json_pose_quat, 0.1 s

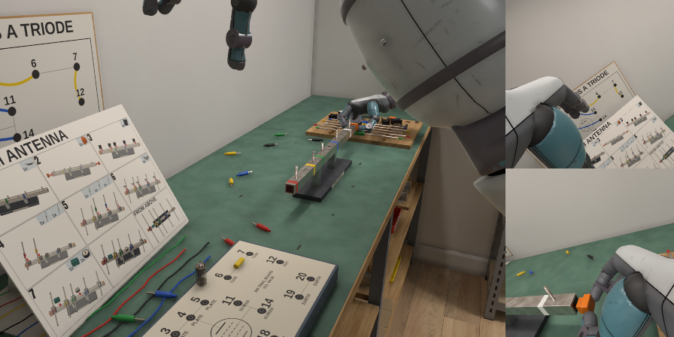R 646 -374 66, 3 79 -61, 100 -3 2, 9, tips 25 37 133, 26 76 136, 8 56 78. L 625 548 453, 42 -7 -91, -89 16 -42, 119, tips 21 14 152, 30 -130 154, 6 -130 154. Base. Camera 286 1056 498, 42 -83 -37, -89 -45 0
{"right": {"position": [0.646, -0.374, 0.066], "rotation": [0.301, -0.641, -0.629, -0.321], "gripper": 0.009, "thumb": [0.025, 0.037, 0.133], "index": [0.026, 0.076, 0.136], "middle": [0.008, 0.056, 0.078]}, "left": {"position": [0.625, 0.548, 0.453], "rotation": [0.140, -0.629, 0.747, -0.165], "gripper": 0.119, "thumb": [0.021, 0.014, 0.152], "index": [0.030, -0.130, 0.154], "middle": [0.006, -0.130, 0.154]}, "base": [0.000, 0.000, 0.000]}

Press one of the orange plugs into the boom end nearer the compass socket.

{"right": {"position": [0.647, -0.372, 0.066], "rotation": [0.299, -0.643, -0.628, -0.319], "gripper": 0.000, "thumb": [0.026, 0.046, 0.130], "index": [0.027, 0.068, 0.132]}, "left": {"position": [0.625, 0.548, 0.452], "thumb": [0.021, 0.013, 0.152]}}
